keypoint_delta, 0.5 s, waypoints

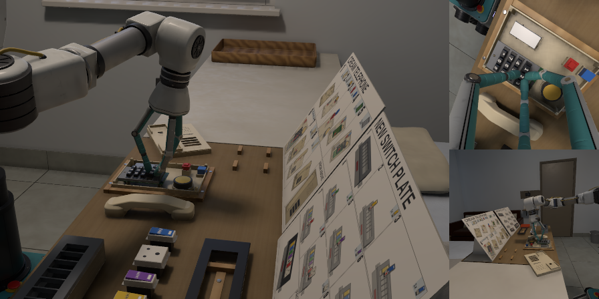R -141 472 977, -21 98 4, 97 22 -13, 6, tips 0 -14 200, 6 4 199, -5 4 199. Camera 1295, 1 40 92, 100 -2 0

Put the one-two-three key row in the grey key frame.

R500502499506501500495498502t500507498i499495499m503494498
